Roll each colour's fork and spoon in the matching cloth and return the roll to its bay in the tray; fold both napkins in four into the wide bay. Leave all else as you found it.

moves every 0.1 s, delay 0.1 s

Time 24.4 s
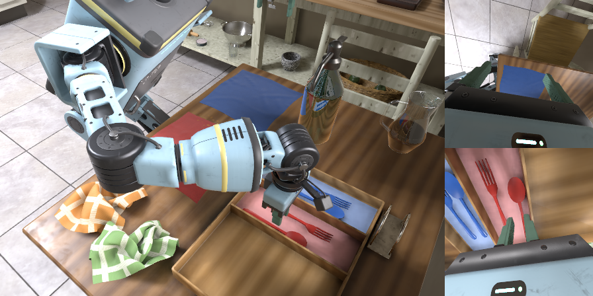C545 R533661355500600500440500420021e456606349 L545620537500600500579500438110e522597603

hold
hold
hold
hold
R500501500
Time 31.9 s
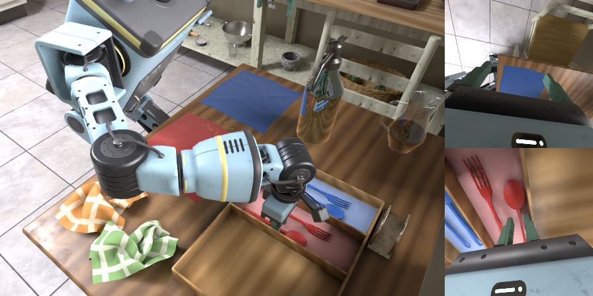C545 R534669354500600500440500420022e457610349 L545620537500600500579500438110e522597603

R500502500
R500502500
R500503500
R500503500
R500502500
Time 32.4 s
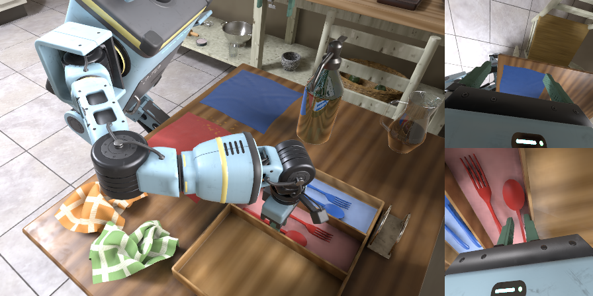C545 R533670354500600500440500420022e457610349 L545620537500600500579500438110e522597603

R500502500
R500502500
R500500500
hold
hold
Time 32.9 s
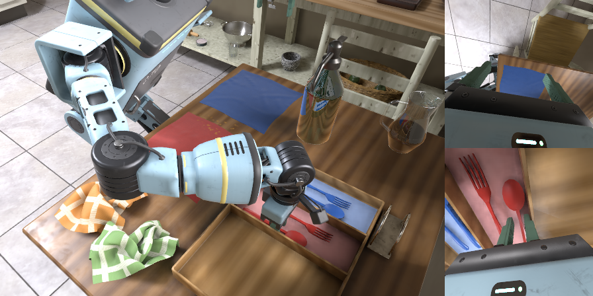C545 R533671354500600500440500420022e457611349 L545620537500600500579500438110e522597603

hold
hold
hold
R500500500500500500496
hold
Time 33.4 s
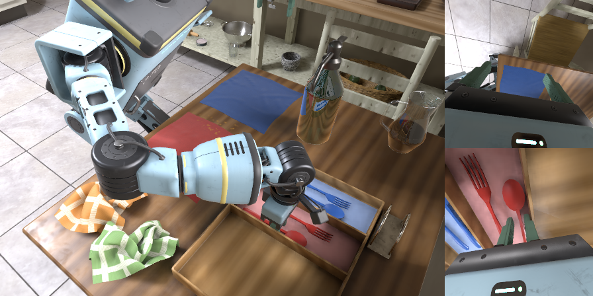C545 R533671354500600500440500420022e457611349 L545620537500600500579500438110e522597603

R500500500500500500496
hold
R500499500500500500496
hold
hold
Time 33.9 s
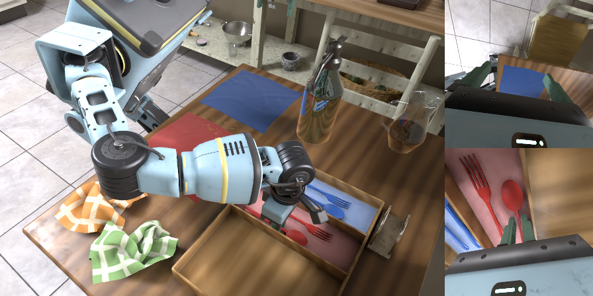C545 R533670354500600500440500420013e457611349 L545620537500600500579500438110e522597603

hold
R500500500500500500506
hold
hold
hold
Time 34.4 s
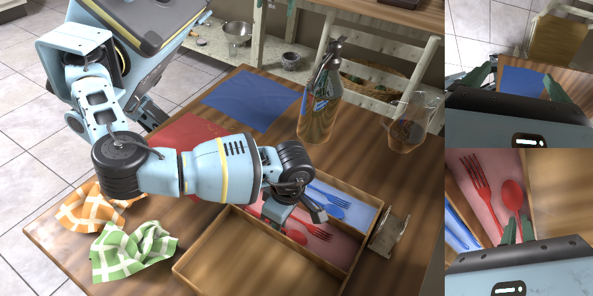C545 R533670354500600500440500420013e457611349 L545620537500600500579500438110e522597603

hold
hold
R500497500
R500493500
R501486500
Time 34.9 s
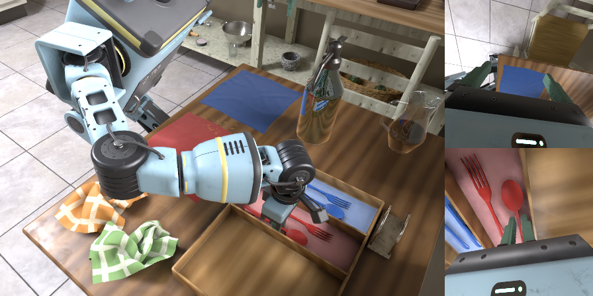C545 R533669354500600500440500420013e457610349 L545620537500600500579500438110e522597603

R501480501
R500473502
R499470503
R495476506500496500500
R491485512500490500500
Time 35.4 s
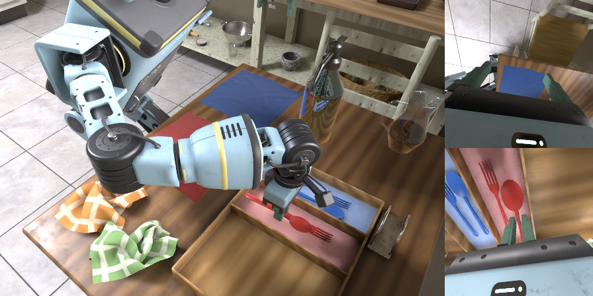C545 R533656355500600500441500419013e457606349 L545620537500600500579500438110e522597603

R488493517500486500500
R487497520500485500500e490495496
R486500520501484500500
R485500520501484501500
R484501520500484501500
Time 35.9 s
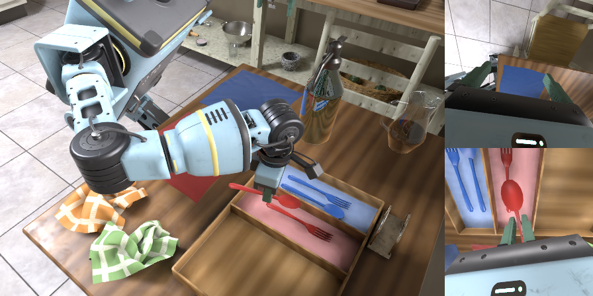C545 R526654365501600500465501406013e451604347 L545620537500600500579500438110e522597603

R485500521500484500500
R486500521500484500500
R486500520500484500500
R485500520501484500500
R485500520501484501500
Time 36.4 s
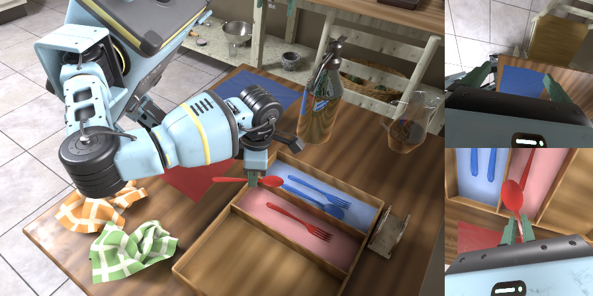C545 R518654376501600500496500400013e447604345 L545620537500600500579500438110e522597603

R485500520500484501500
R485500521500484500500
R485500521500485500500e497497499
R486500521500485500500e499495500
R486500520500484500500
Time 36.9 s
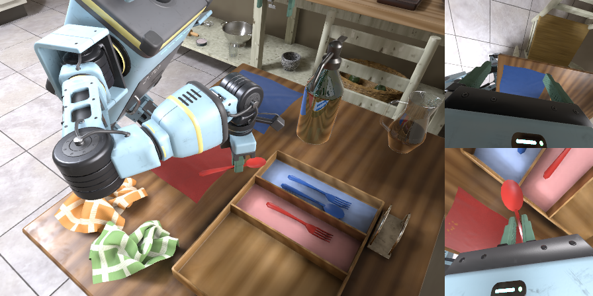C545 R509654388500600500526500403013e445604344 L545620537500600500579500438110e522597603

R485500520501484501500
R485500520501484501500
R485500521500484500500
R484502522500484500500
R483503523500484500500
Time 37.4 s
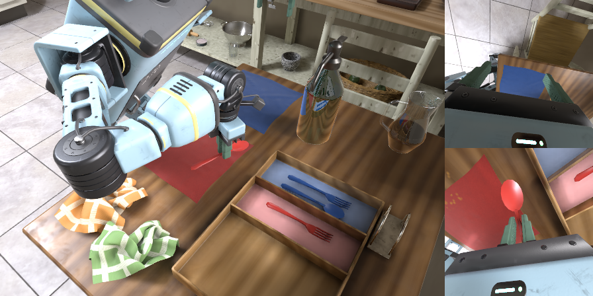C545 R501654399500600500554500416013e446604345 L545620537500600500579500438110e522597603

R481506524500484500500
R480509524500484500500
R482513522501486501500
R485516519501488501500e509504504
R490517512500493500500
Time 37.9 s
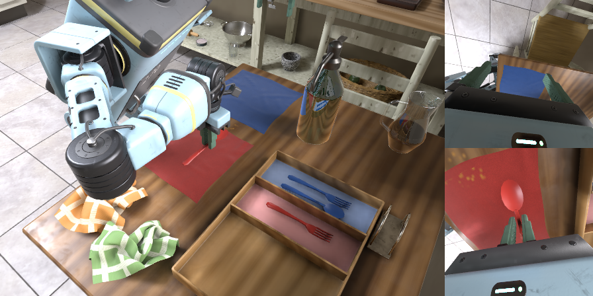C545 R490659412500600500576500435013e449606346 L545620537500600500579500438110e522597603

R495517505
R498514502
R500509500
R500504500
hold
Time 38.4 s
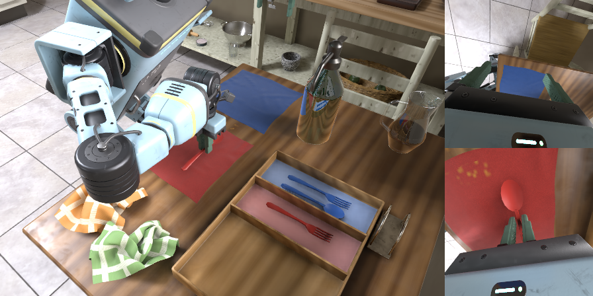C545 R488666414500600500579500438013e451609346 L545620537500600500579500438110e522597603

R500500500
hold
hold
R500501500
hold
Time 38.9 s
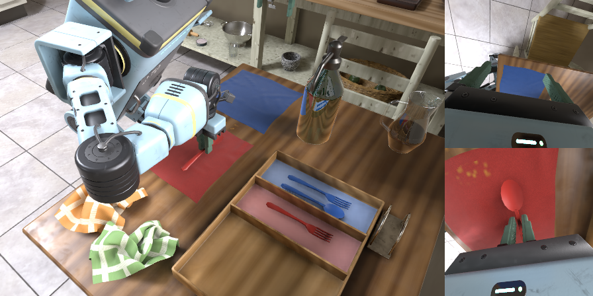C545 R488666414500600500579500438013e451610346 L545620537500600500579500438110e522597603

R500502500
R500503500
R500504500500499500500
R500505500
R500505500
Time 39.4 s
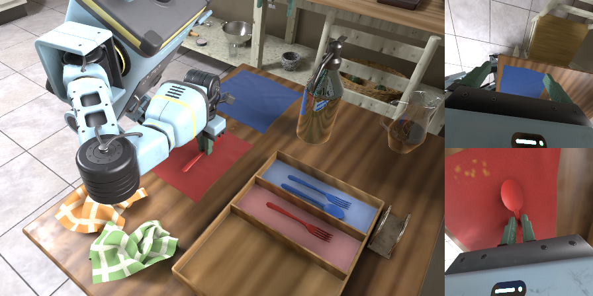C545 R488668414500600500579500439013e451610346 L545620537500600500579500438110e522597603

R500505500
R500506500
R500506500
R500505500
R500505500
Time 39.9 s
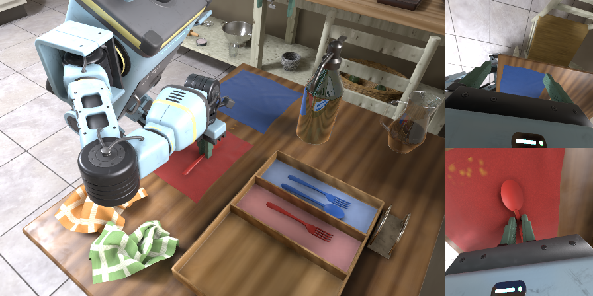C545 R488671414500600500579500439013e451612346 L545620537500600500579500438110e522597603

R500505500
R500505500
R500500500
hold
hold
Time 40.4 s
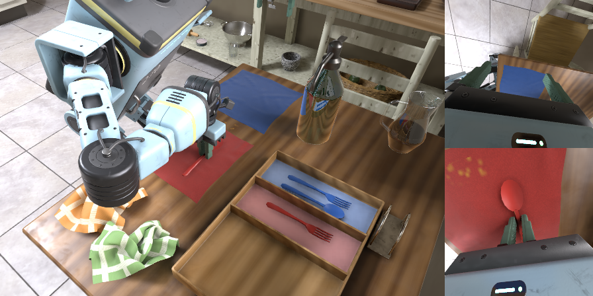C545 R488672414500600500579500439013e451613346 L545620537500600500579500438110e522597603

hold
hold
hold
R500500499500500500513
R500499499
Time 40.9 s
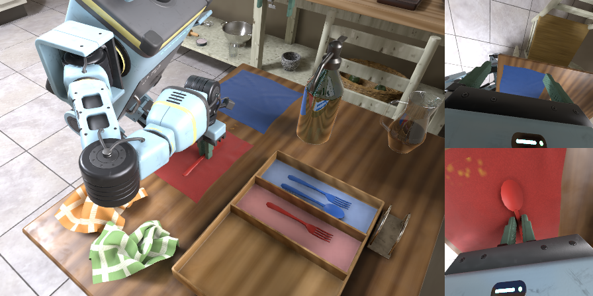C545 R488672414500600500579500439013e451613346 L545620537500600500579500438110e522597603

R500499500
hold
hold
R500496500
R500492500
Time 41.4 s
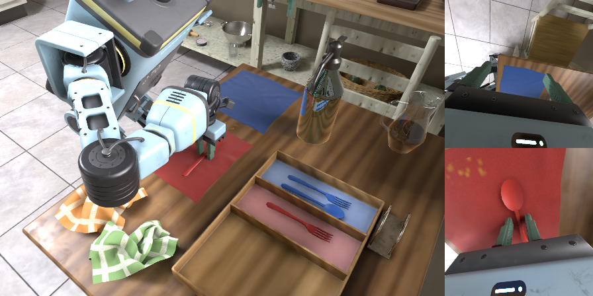C545 R488671414500600500579500439026e451613346 L545620537500600500579500438110e522597603

R500484500
R500477500
R503475496500503500500
R507476492500506500500
R512482487500511500500
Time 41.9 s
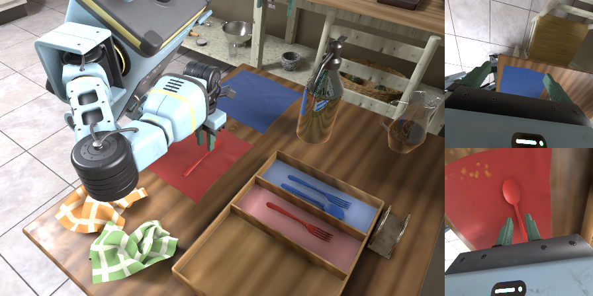C545 R489661413500600500577500436026e450608346 L545620537500600500579500438110e522597603

R516490482500515500500
R519493480500516500500
R519494480500516500500e496494499
R518494480500516500500
R518495480500516500500
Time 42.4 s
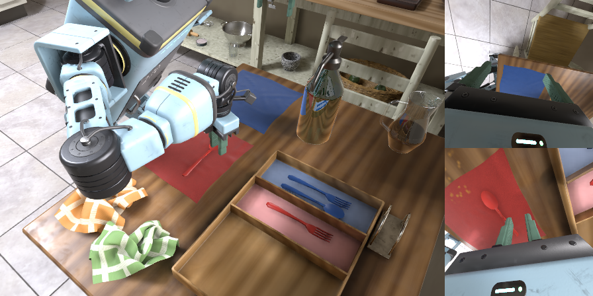C545 R499655403500600500556500417026e448605345 L545620537500600500579500438110e522596603

R520496480500517500500
R520498480499517500500
R520500481499516500500
R521500481500516500500
R521500481500516500500
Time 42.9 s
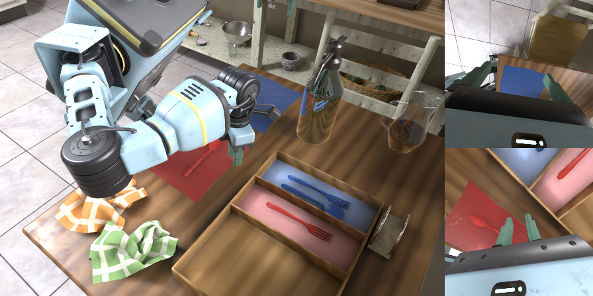C545 R510654392500600500528500404026e448605345 L545620537500600500579500438110e522596603

R521500481499516499500
R520500481499516499500e507497503
R520500481500516500500e507495503
R520500482500516500500
R521500482500516500500
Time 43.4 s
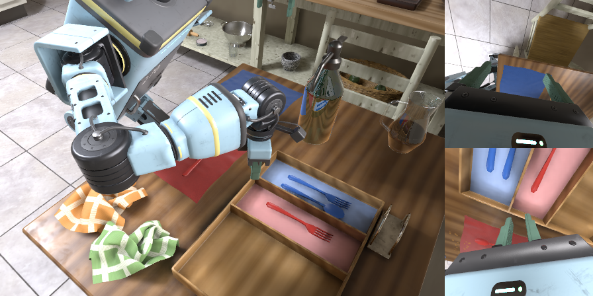C545 R521654382499600500497500400026e452604347 L545620537500600500579500438110e522597603

R521500481500516499500
R520500481499517499500
R520500481499517500500
R521500481500516500500
R521500481500516499500
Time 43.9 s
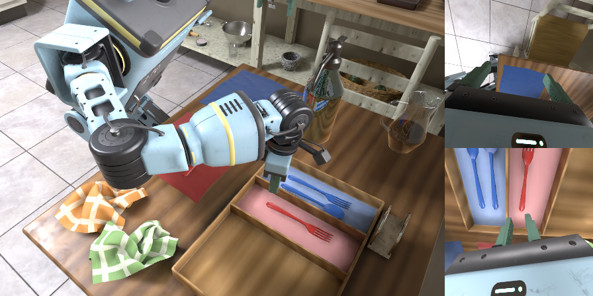C545 R533654371499600500465500406026e458604350 L545620537500600500579500438110e522597603

R520501481499516499500
R519503483499515500500
R518507485500514500500
R514512488500508500500e510503507
R509516491e508503505
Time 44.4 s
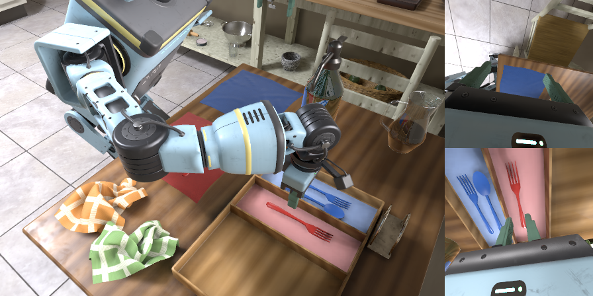C545 R544656362500600501441500420026e466605354 L545620537500600500579500438110e522597603

R506513495
R503509497
R501505499
hold
hold
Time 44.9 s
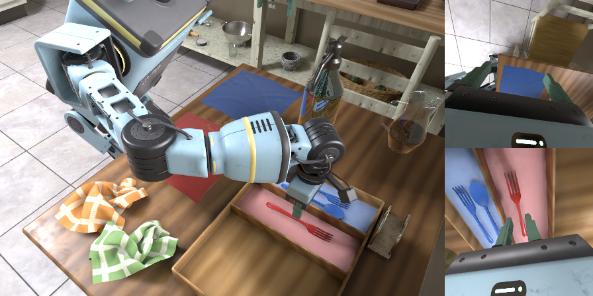C545 R546661360500600500440500420026e469607356 L545620537500600500578500438110e522597603

hold
hold
R500501500
R499503500
R498505500
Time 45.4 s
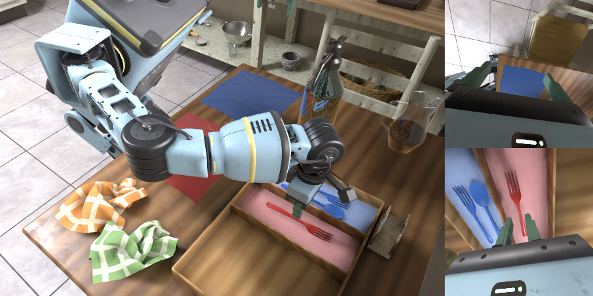C545 R546662360500600500441500420026e469607356 L545620537500600500579500438110e522597603

R498507499
R498509499
R499509500
R499509500
R500510500
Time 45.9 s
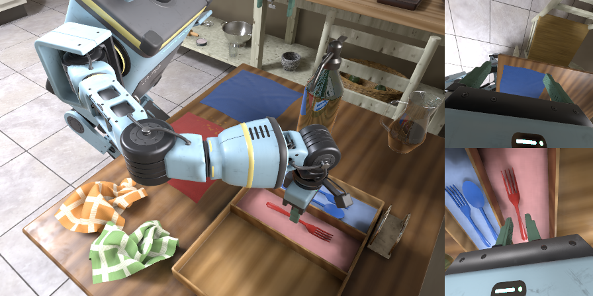C545 R545666360500600500440500420026e468609356 L545620537500600500579500438110e522597603

R500509500
R500507500
R500506500
R500504500
R500502500
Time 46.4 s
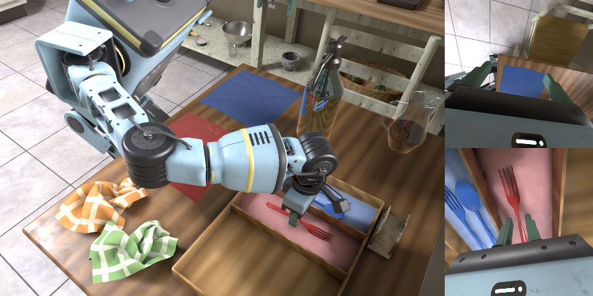C545 R545670360500600500440500420026e468611356 L545620537500600500579500438110e522597603

hold
hold
hold
R500500500500500500496
hold
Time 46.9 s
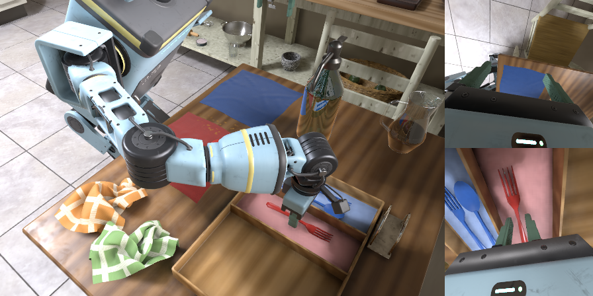C545 R545670360500600500440500420026e468612356 L545620537500600500579500438110e522597603

R500500500500500500496
hold
R500500500500500500496
hold
R500500500500500500496
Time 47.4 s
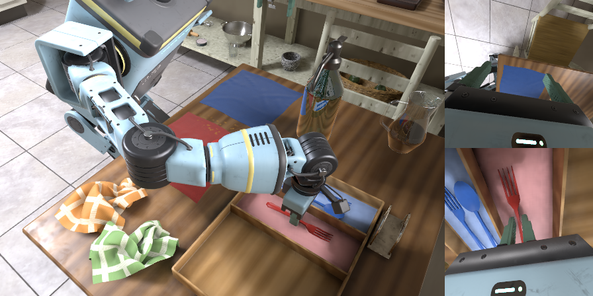C545 R545670360500600500440500420014e468612356 L545620537500600500579500438110e522597603

hold
hold
R500500500500500500506
hold
hold
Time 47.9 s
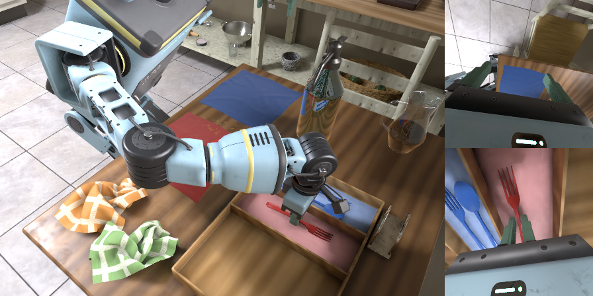C545 R545670360500600500440500420013e468612356 L545620537500600500579500438110e522597603

hold
hold
hold
hold
hold
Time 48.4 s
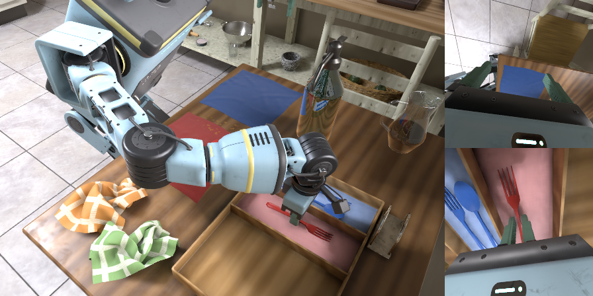C545 R545670360500600500440500420013e468612356 L545620537500600500579500438110e522597603

hold
R500497500
R500493500
R500486500
R500480500
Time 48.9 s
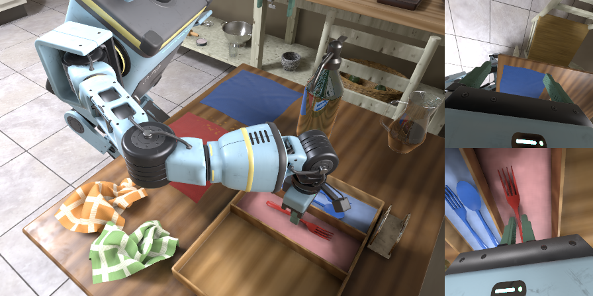C545 R545668360500600500441500420013e468611356 L545620537500600500579500438110e522597603

R500473500
R498470502e497485499
R494475506500496500500e494485497
R489485510500490500500
R484493514500487500500
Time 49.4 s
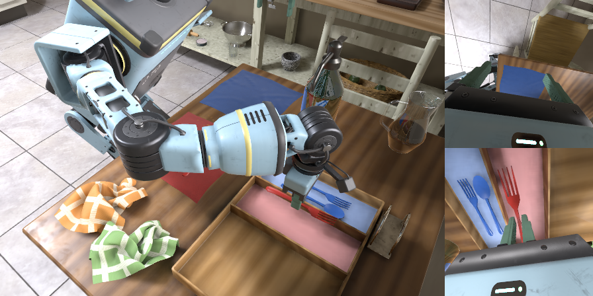C545 R543655362500600500444500417013e467604355 L545620537500600500579500438110e522597603

R481498516500485500500
R480500518501484501500
R480500518501484501500
R480500518500484500500
R480500518500484500500
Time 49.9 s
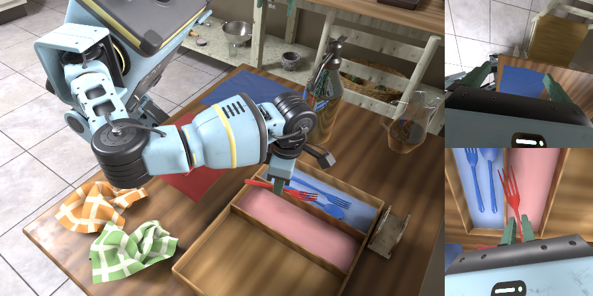C545 R532654371500600500471500404013e459604350 L545620537500600500579500438110e522596603

R480501518501484501500e487498494
R480500517501484501500
R481500517500484500500
R481500518500485500500
R480500518500485500500
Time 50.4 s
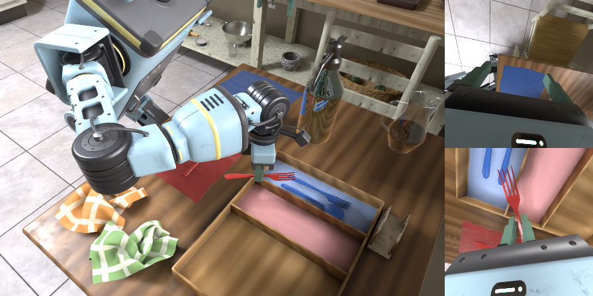C545 R521654380500600500501500400013e452604347 L545620537500600500579500438110e522597603

R480499517500484501500
R480500518501484501500
R481500518501484500500
R481500517500484500500
R480500518500484500500e494497498
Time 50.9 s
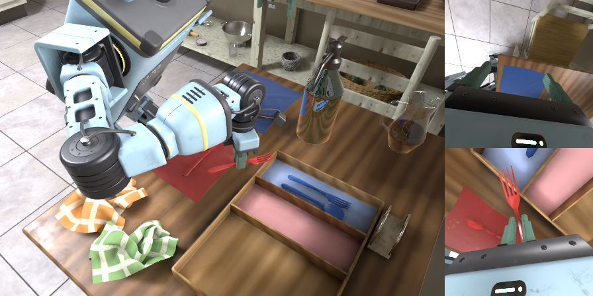C545 R510654390500600500532500405013e448605345 L545620537500600500579500438110e522597603

R480500518500484501500e495496498
R480500518500485501500
R480502518500485500500
R479503519501484500500
R478505521501484501500
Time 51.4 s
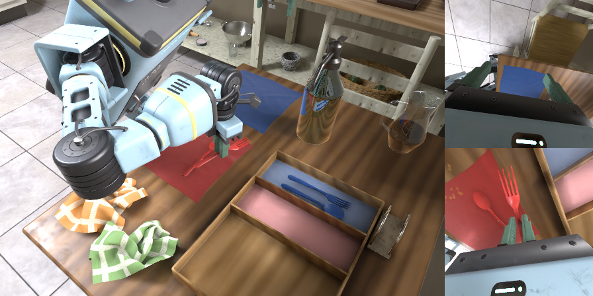C545 R498654400500600500558499419013e445604344 L545620537500600500579500438110e522597603

R478508522500484501500
R479512520500484500500
R482514517500486500500
R488515512500492500500e503504500
R494515506
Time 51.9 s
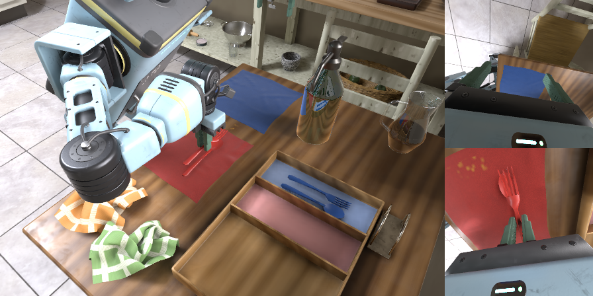C545 R487660411500600500579500439013e447607345 L545620537500600500579500438110e522597603

R497512502
R499509501
R500505500
hold
hold
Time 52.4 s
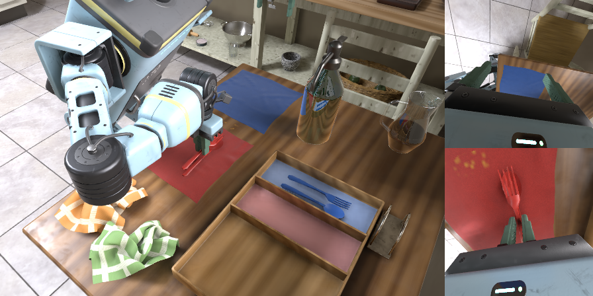C545 R486665412500600500579500439013e447609345 L545620537500600500579500438110e522597603

hold
hold
hold
R500501500
R500502500
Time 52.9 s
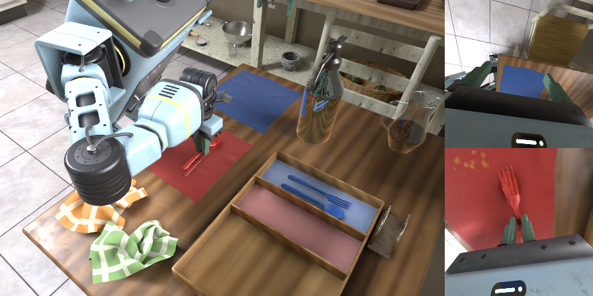C545 R486665411500600500579500439013e447609345 L545620537500600500579500438110e522597603

R500504500
R500504500
R500505500
R500505500
R500505500
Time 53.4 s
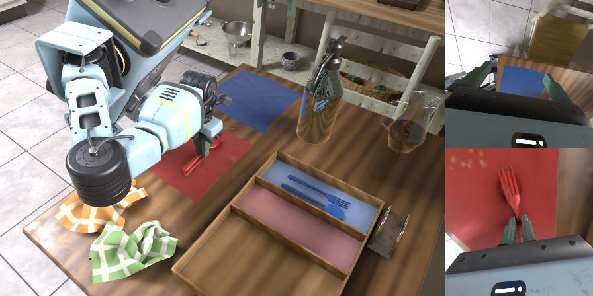C545 R486667412500600500579500439013e447611345 L545620537500600500579500438110e522597603

R500505500
R500505500
R500505500
R500505500
R500504500
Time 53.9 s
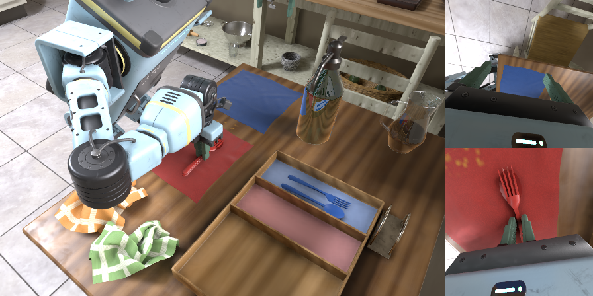C545 R486670411500600500579500439013e447612345 L545620537500600500579500438110e522597603

R500500500
hold
hold
hold
hold
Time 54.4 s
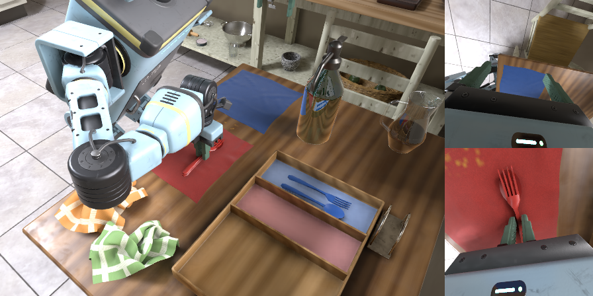C545 R486670411500600500579500439013e447612345 L545620537500600500579500438110e522597603

hold
R500500500500499500513
R500499500
hold
hold
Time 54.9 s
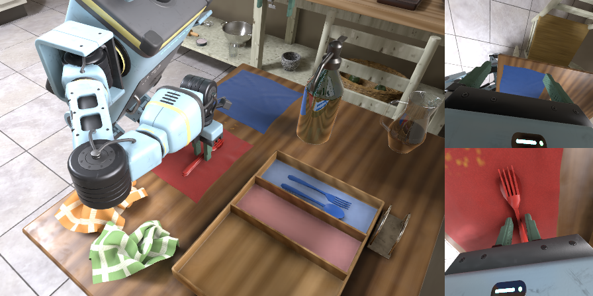C545 R486670412500600500580500440026e447612345 L545620537500600500579500438110e522597603

hold
hold
hold
hold
R500497500
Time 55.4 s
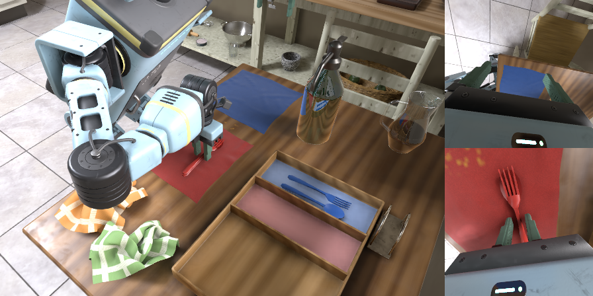C545 R486670412500600500580500439026e447612345 L545620537500600500579500438110e522597603

R500492500
R500484500
R501478500500501500500
R505475498500503500500
R510477495500506500500
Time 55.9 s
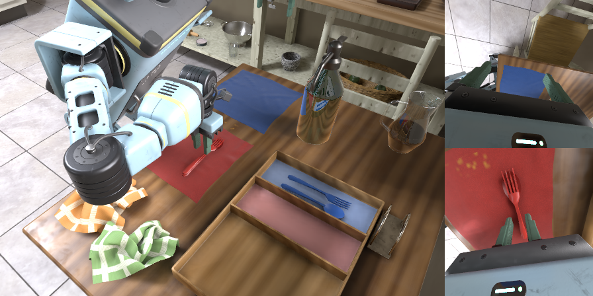C545 R487662411500600500579500438026e447609345 L545620537500600500579500438110e522597603

R516485491500511500500
R521492488500515500500
R524495487500516500500
R524495487500516500500e505495502
R524496487500516500500e504494501
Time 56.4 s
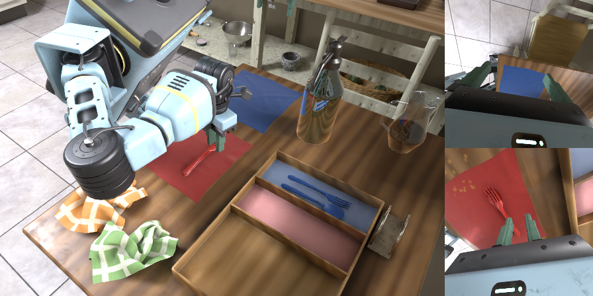C545 R497655406500600500562500421026e449606345 L545620537500600500579500438110e522597603

R524496487500517500500
R524497487500517500500
R525499487500516499500
R525500486500516499500
R524500486500516500500
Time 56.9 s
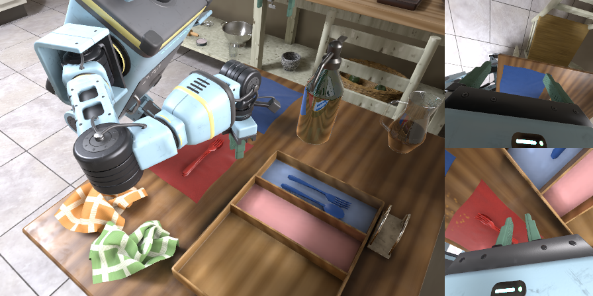C545 R511654399500600501534501406026e453604347 L545620537500600500579500438110e522597603

R524500486499516500500
R525500486499516499500
R525501487500516499500e510497505
R524500487500516500500
R524499486500516500500
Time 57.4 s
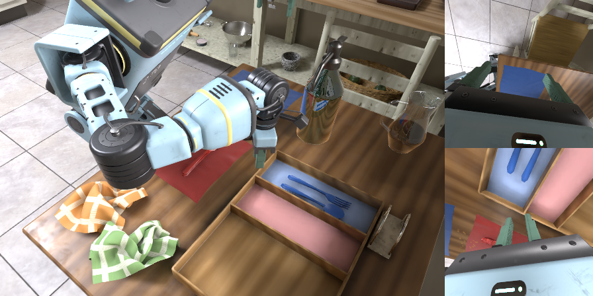C545 R525654391500600501503501400026e458604350 L545620537500600500579500438110e522597603

R525500486500516499500
R525501486499516499500
R524500487499516500500
R524500487500516500500
R525500487500516499500
